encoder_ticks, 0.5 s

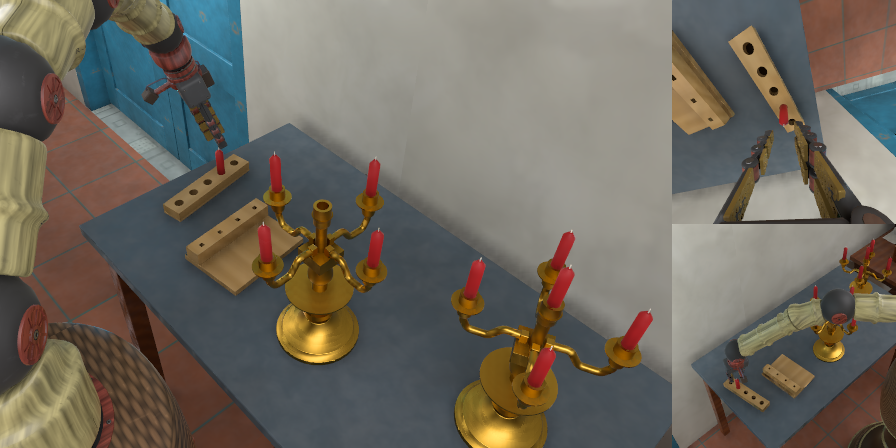R joints -50 53 24 53 -23 44 76, 604 563 874, 30 -6 -95, 18 98 0, 34. Torso joints 294. Base. Camera 64 -450 1700, 48 53 -70, 77 -64 4
1482,2648,2316,2652,1787,2544,2910,34,294,0,0,2048

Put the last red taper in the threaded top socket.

1483,2681,2318,2632,1782,2531,2917,34,294,0,0,2048
